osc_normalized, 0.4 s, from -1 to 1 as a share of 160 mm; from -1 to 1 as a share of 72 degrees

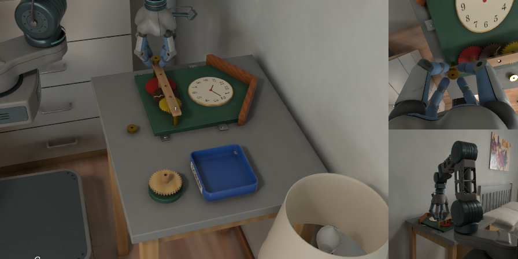R 501 -41 69, 0 0 -100, -85 -53 0, 33, tips 0 -26 158, 26 0 157, 0 26 158, -26 0 157. Base. Camera 256 -1266 937, 21 71 -67, 97 -25 4

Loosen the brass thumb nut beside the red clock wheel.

[0.001, -0.001, -0.002, 0.002, 0.001, -0.143, 0.89, 0.000, 0.028, 0.001, -0.051, 0.000, 0.001, 0.000, -0.060, 0.000, 0.052, 0.000, 0.000, 0.000, 0.000, 0.000]
